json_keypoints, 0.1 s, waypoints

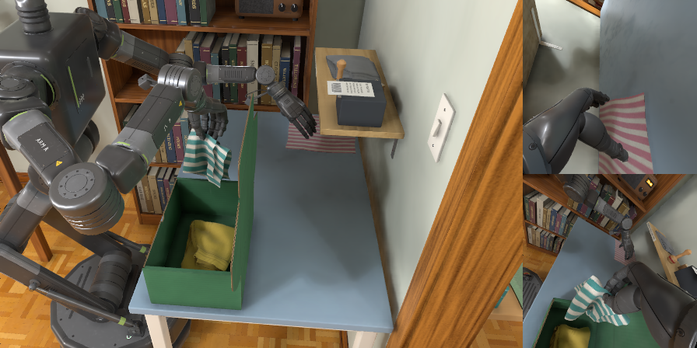R 388 -93 1039, 0 0 -100, 37 93 0, 0, tips 17 43 123, 21 58 125, 4 56 125, -12 52 122, -27 54 109. L 674 303 818, 47 19 -86, -44 90 -4, 96, tips 15 12 123, 21 -106 124, 4 -106 126, -13 -107 122, -28 -103 103. Base. Camera 526 -984 1623, 1 78 -62, 100 0 1
{"right": {"points": [388.2, -93.7, 1159.3, 384.7, -102.5, 1039.3, 392.1, -83.9, 1039.4], "thumb": [16.7, 42.8, 122.8], "index": [20.9, 58.2, 125.5], "middle": [3.8, 55.7, 124.6], "ring": [-12.5, 52.0, 121.8], "little": [-27.4, 53.8, 109.1]}, "left": {"points": [617.7, 279.5, 921.4, 648.1, 354.6, 815.5, 699.3, 250.6, 820.0], "thumb": [14.6, 11.7, 123.1], "index": [21.1, -105.6, 124.3], "middle": [3.7, -105.9, 125.6], "ring": [-12.5, -107.0, 121.9], "little": [-27.8, -102.9, 103.1]}, "base": [0.0, 0.0, 0.000]}

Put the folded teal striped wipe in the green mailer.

{"right": {"points": [387.7, -167.8, 1154.7, 385.1, -177.8, 1034.7, 389.3, -158.2, 1034.7], "thumb": [16.4, 51.0, 119.4], "index": [20.9, 49.2, 122.5], "middle": [4.2, 54.7, 123.7], "ring": [-12.5, 51.9, 121.8], "little": [-27.3, 54.5, 109.1]}, "left": {"points": [618.5, 279.8, 921.7, 648.4, 354.7, 815.6, 699.8, 250.8, 820.2], "thumb": [14.6, 12.0, 123.6], "middle": [3.8, -106.0, 125.6], "little": [-28.1, -104.6, 102.3]}, "base": [0.1, -0.5, 0.000]}
